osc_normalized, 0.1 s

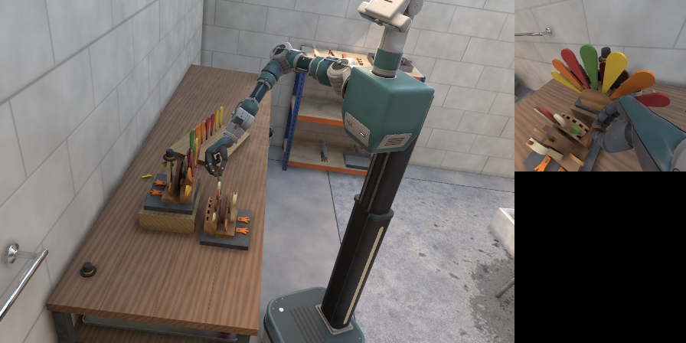R 458 -235 161, 7 65 -76, 96 -25 -13, 1, tips 15 40 124, 24 55 125, 6 56 125, -10 43 56, -22 41 51. Base. Camera 859 897 960, -37 -75 -54, -92 36 13

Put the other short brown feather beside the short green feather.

[0.010, 0.011, -0.012, -0.001, -0.004, -0.004, 1.00, 0.000, 0.000, 0.000, 0.000, 0.000, 0.000, 0.000, 0.000, 0.000, 0.000, 0.000, 0.000, 0.000, 0.000, 0.000, 0.000, 0.000, 0.000]
